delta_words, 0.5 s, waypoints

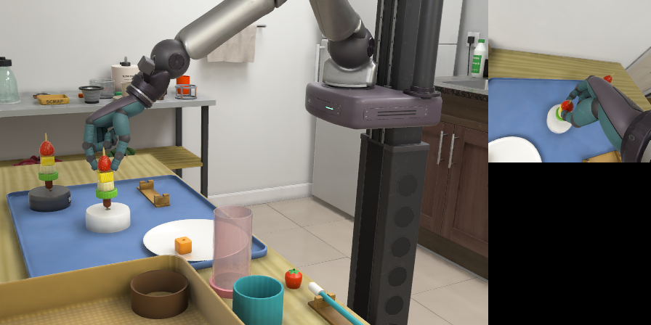R -254 292 1024, 0 94 -34, -100 0 1, 10, tips 15 29 124, 16 64 125, 6 45 66, -10 42 58, -21 41 53. Camera 420, 1 27 96, 100 -3 0

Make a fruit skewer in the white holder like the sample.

R right 1 tipaway 0 open 19t500487500i500513500m500499504r500498503l500499502
